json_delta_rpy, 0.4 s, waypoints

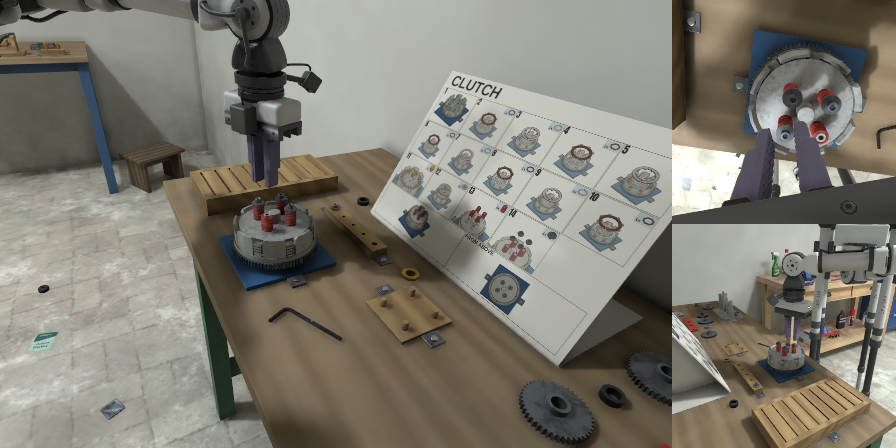R 589 -186 131, 0 0 -100, -34 -94 0, 19. Base. Camera 71 -459 392, 83 25 -51, 31 -95 5

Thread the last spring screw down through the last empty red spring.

{"arm": {"position": {"x": 86.4, "y": -43.4, "z": -31.1}, "rotation": {"roll": 0.2, "pitch": 0.1, "yaw": 27.7}}}
